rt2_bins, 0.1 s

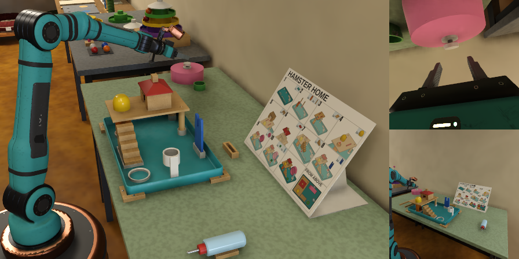R 917 191 121, 89 -15 -42, 17 99 0, 61. Base. Camera -215 -1269 739, 56 68 -48, 77 -64 0

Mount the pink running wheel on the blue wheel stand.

0 130 128 124 128 128 128 113 128 128 128
